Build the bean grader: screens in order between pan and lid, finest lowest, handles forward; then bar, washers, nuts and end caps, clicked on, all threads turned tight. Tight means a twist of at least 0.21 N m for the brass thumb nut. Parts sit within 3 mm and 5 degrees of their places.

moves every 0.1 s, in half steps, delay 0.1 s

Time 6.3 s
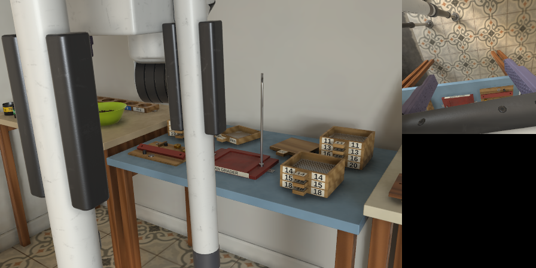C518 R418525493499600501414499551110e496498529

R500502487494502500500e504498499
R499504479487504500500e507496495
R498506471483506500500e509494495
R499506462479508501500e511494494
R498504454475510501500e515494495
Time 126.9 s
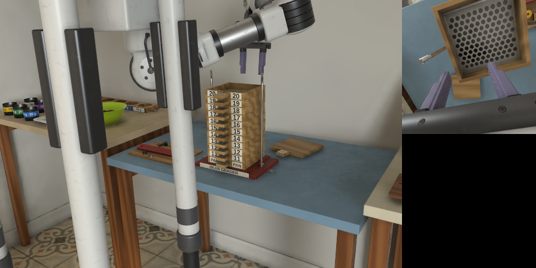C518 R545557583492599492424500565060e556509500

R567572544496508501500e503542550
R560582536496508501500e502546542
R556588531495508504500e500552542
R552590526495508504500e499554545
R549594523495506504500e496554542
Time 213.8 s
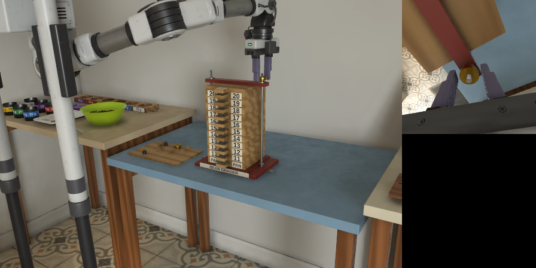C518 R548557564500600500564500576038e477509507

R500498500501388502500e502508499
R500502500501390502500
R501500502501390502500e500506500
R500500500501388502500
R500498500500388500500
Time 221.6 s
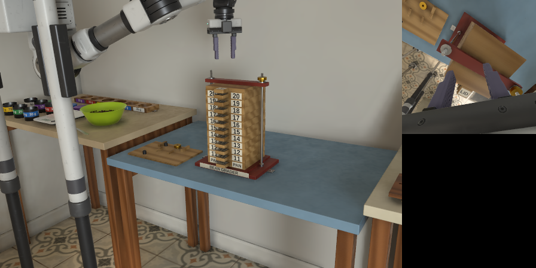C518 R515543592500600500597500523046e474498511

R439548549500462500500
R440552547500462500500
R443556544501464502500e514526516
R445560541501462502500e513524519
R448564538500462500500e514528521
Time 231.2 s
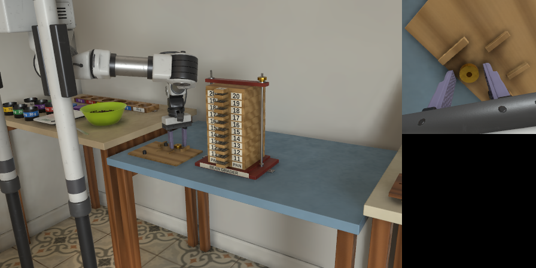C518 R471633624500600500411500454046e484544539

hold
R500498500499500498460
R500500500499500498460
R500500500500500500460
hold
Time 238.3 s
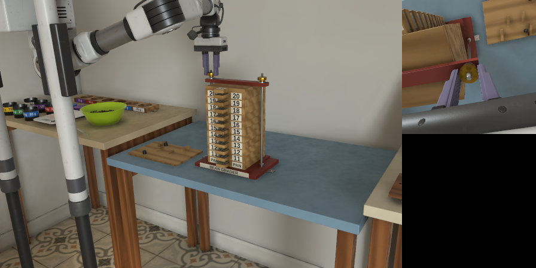C518 R507556594500600500423500564028e476503508

R498500501499612498500
R498500501497612499500e503508501
R498500501497612499500
R498500501499612498500
R498500501499614498500e502504499
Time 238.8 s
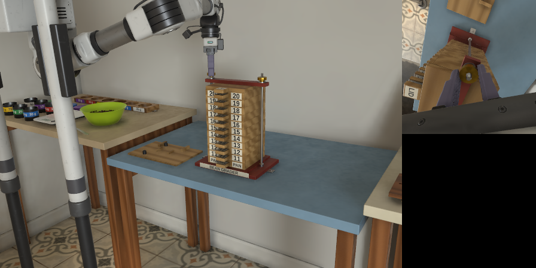C518 R507556593500600500514500599028e476504508

R498500501497614499500
R498500501500612500500
R498500501500612500500e500500500
R498500501497612499500
R498500501497604499510
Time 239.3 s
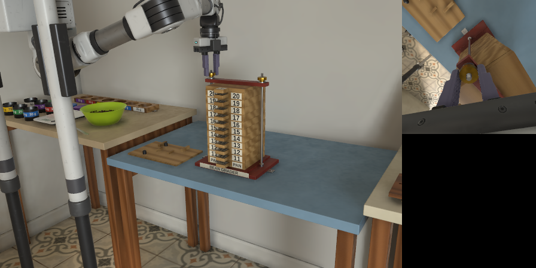C518 R507556593500600500596500530028e476503508

R498500501500568500500
hold
R498500501500504500500
R500500500500492500500
R500500500500454500500
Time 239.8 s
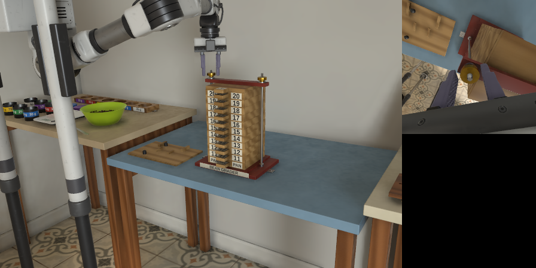C518 R506556594500600500600500502038e475501508

R500500500501412502500e508522497
R500500500501390502500
R500500500501384502500e508526499
R500502500501384502500
R500500500501386502500e509526501
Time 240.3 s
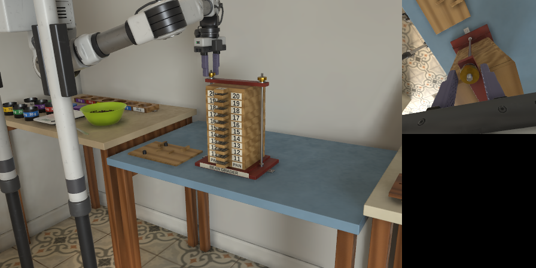C518 R507556593500600500567500575038e477507508

R500500500501386502500
R500500500500386500500e507522502
R501502502502386499500
R500500500501384502500e504520501
R500500500501384502500
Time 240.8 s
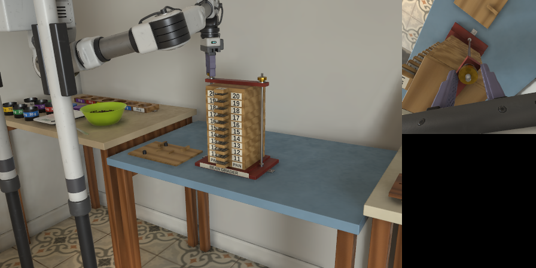C518 R507556594500600500460500592038e479515508

R500500500501386502500e501504502
R500500500501386502500e496484499
R502498499500386500500
R500500500500386500500e503508501
R500502500501386502500e503506501
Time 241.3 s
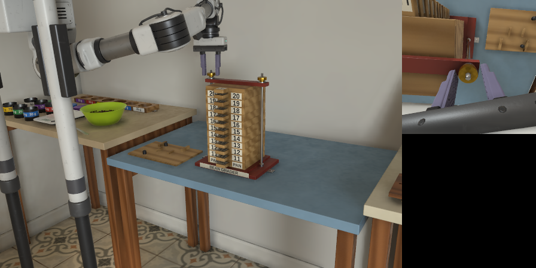C518 R507556594500600500401500512038e480516508

R500500500501384502500e497488499
R500500500501384502500e497492499
R500500500501386502500
R500500500501386502500e503510501
R500500500501386502500e497488497
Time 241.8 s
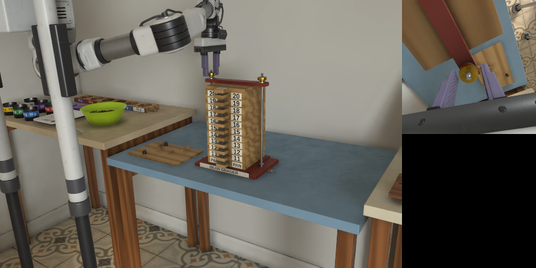C518 R507556594499600500440500420038e480516509

R500498500502386499500e497488497
R500500500501384502500
R500502500501384502500e503512501
R500502500501386502500e497488497
R500498500502386499500e497488497
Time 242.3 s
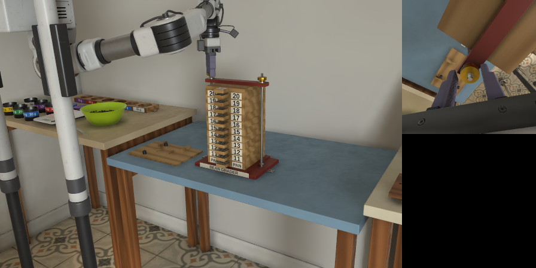C518 R507556594500600500538500408038e479515508

R500498500501386502500
R500500500501392502500e505520502
R500502500501432502500
R500500500500474500500
hold
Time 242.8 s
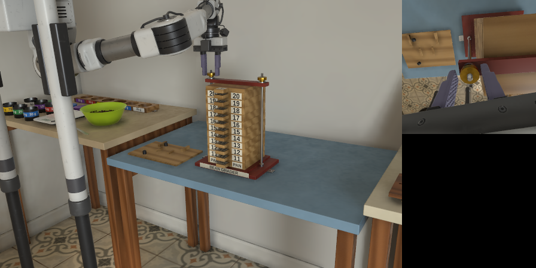C518 R507556593500600500590500456038e480517509

R500500500500500500462
hold
hold
hold
hold
hold
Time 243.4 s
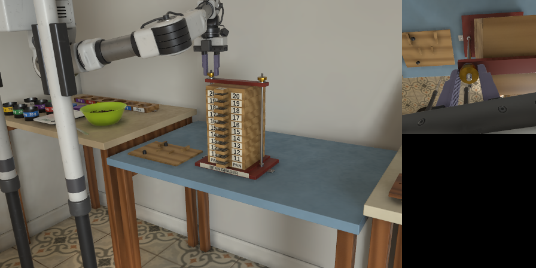C518 R507556593500600500590500456029e480517509

hold
hold
R498500501500546500500e497490499
R498500501499592498500
R498500501499614498500e495480498
R498500501499614498500e493474498
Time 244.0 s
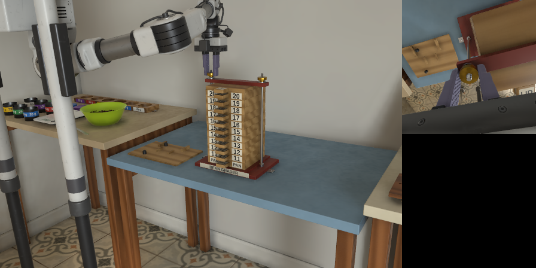C518 R507556593500600500564500424029e479515508

R498500501499616498500
R498500501497616499500e494474500
R498500501497616499500
R498500501497616499500e492470501
R498500501497616499500
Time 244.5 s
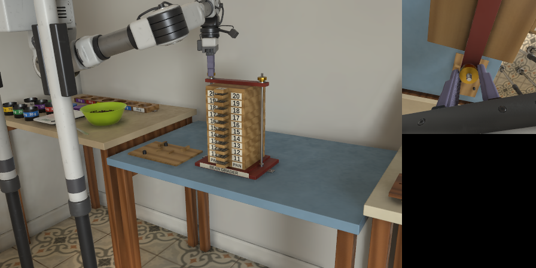C518 R507556593500600501467501406029e478509507

R498500501498616501500e491470503
R498500501498614501500
R498500501497614499500
R498500501497614499500e498494501
R498500501500614500500
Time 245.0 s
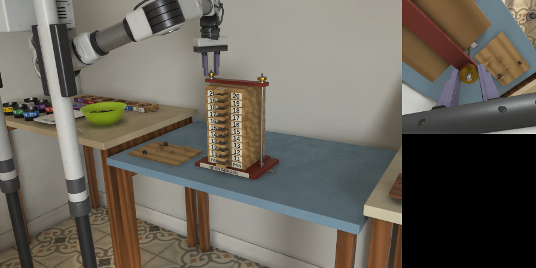C518 R507556593500600500402500481029e476503508

R498500501499614498500e500500500
R498500501499614498500
R498500501499614498500
R498500501499614498500e504510499
R498500501499614498500
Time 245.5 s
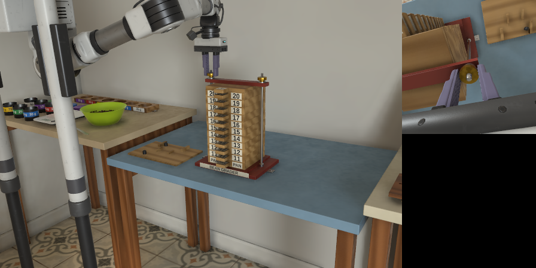C518 R507556593500600500433500575029e476503508

R498500501497616499500
R498500501497616499500e501502502
R498500501497614499500
R498500501497614499500e501500502
R498500501497614499500e503504501
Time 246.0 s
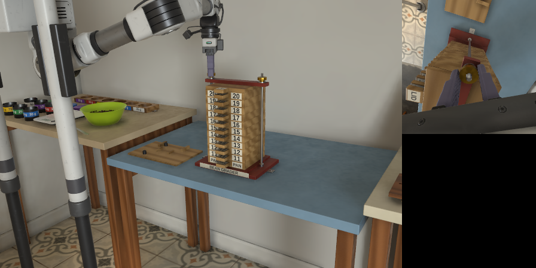C518 R507556593500600501531499595029e476503508

R498500501497614499500
R498500501500614500500e498496501
R498500501500614500500e500500500
R498500501497606499510
R498500501497568499509
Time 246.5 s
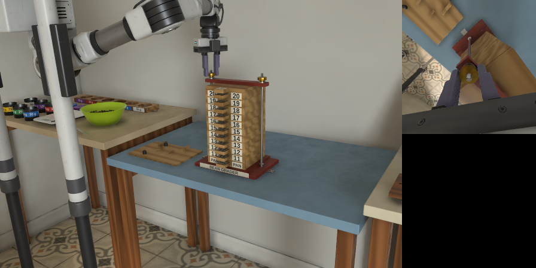C518 R507556594500600500597500523029e476503508

R498500501500528500500
hold
hold
hold
R501500497500492500500
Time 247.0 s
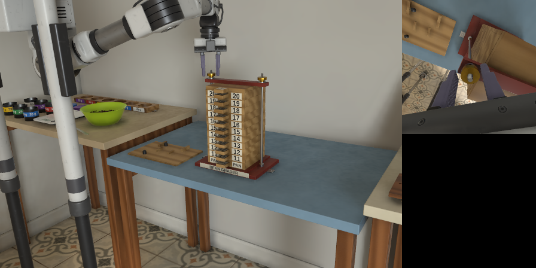C518 R506556594500600500600500501038e476502508

R502500499500452500500
R500500500500412500500e506518500
R498502501501390502500
R500500500501386502500e508526499
R500500500501384502500
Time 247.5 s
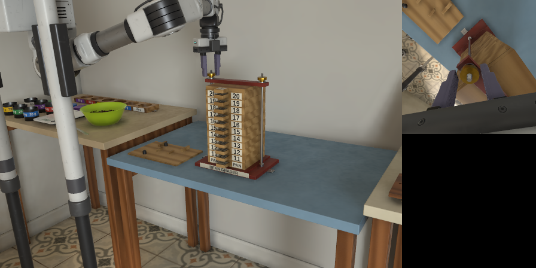C518 R506557593500600500580500560038e477508508

R501500502501384502500e507522502
R500502500501386502500
R500500500501386502500
R500500500501386502500e505520502
R500500500501386502500
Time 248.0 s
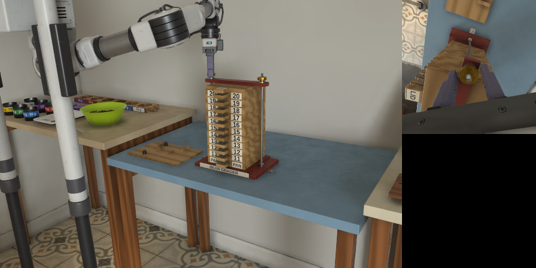C518 R506557593500600500488500599038e479514508

R500500500500386500500e504518501
R500500500501384502500e500498500
R500500500501384502500e497488499
R500500500501386502500e499500498
R500500500501386502500e503512501
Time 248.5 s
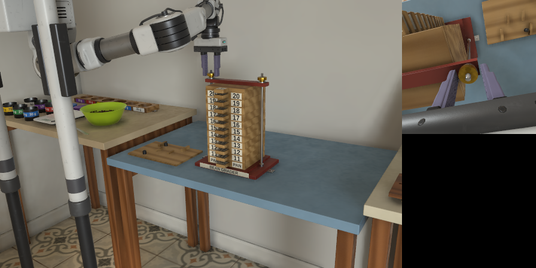C518 R507556593500600500408500540038e480515508

R500500500501386502500e500500500
R500500500503386501500e497488497
R500498500503386501500
R500500500500384500500e503512501
R500502500500384500500e498494501
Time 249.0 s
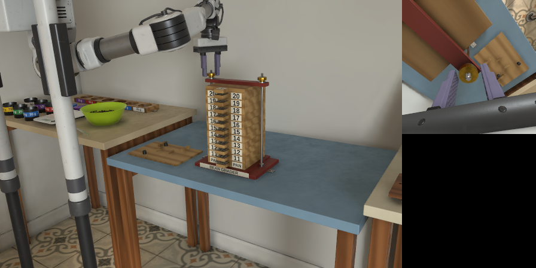C518 R507556593500600500419500441038e480516508

R500500500501386502500e496482499
R500498500501386502500
R500500500501386502500e504516501
R500502500501386502500e499498498
R500500500503384501500e497486497
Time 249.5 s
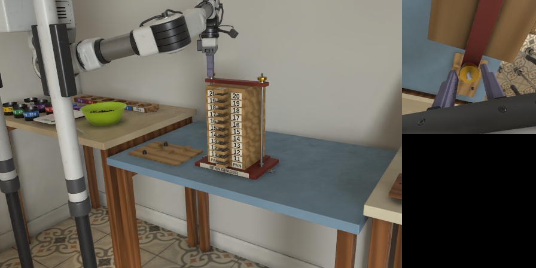C518 R507557593499600500510500400038e480516508

R500498500503384501500e499500498
R500500500501386502500e503512501
R500502500500394500500
R500500500500432500500
R500500500500472500500
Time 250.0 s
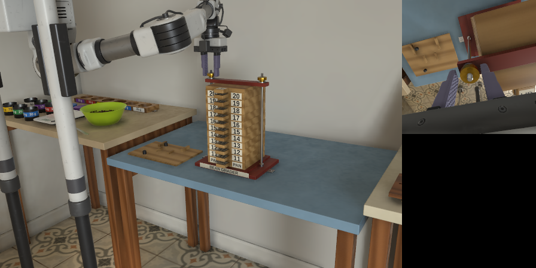C518 R507557593500600500589500453038e480518509

R500500500
R500500500500500500462
hold
hold
hold
hold
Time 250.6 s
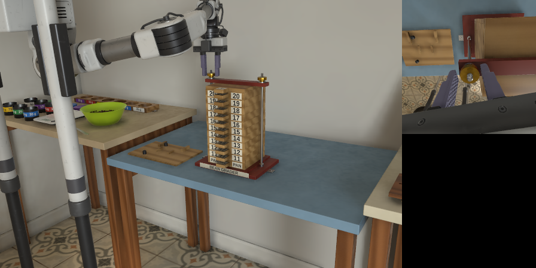C518 R507556593500600500591500458030e480518509

hold
hold
hold
R498500501500546500500e497488499
R498500501500592500500
R498500501499614498500e495478498
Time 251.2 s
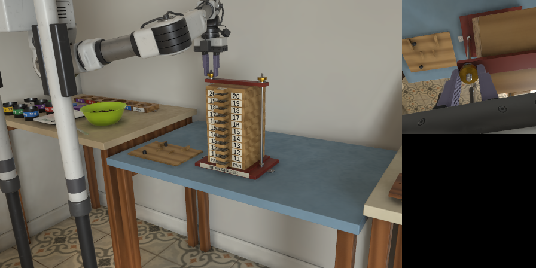C518 R507556593500600500573500432027e480516508

R498500501499616498500e493472498
R498500501499616498500
R498500501497616499500e494476500
R498500501497616499500
R498500501497616499500e492470501
